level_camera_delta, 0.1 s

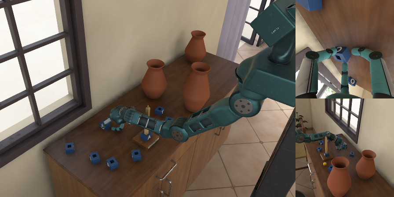R -163 1066 1119, -53 82 21, 7 29 -96, 48, tips 0 -33 153, 26 15 151, -29 17 152. Base. Camera 1094, 3 61 79, 100 -5 0

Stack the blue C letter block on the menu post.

R499508501500500500485t500508500i493496502m505497500 B500500500
